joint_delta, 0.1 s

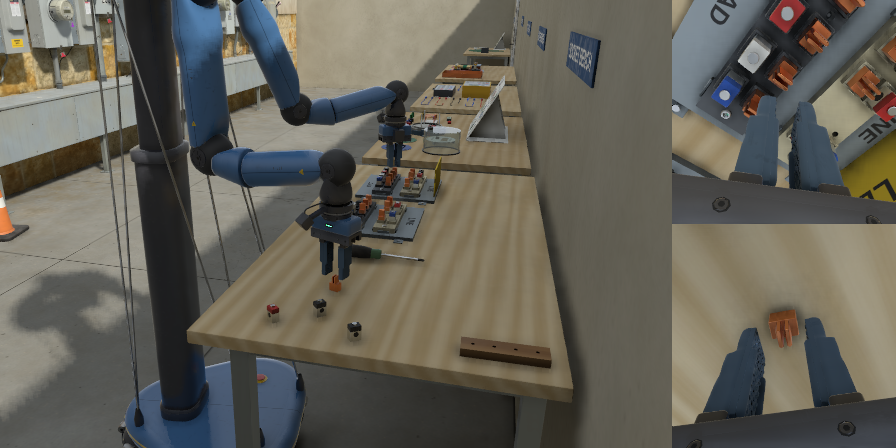R joints 24 -4 103 0 -99 -85, 379 -351 46, -1 0 -100, -87 49 1, 32. L joints 22 15 88 0 -103 -92, 498 382 97, 0 0 -100, 94 34 0, 14. Torso joints 818. Base. Camera 483 -1474 564, -9 93 -34, 100 9 0

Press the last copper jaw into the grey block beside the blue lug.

R500500480500521501500 B500500500
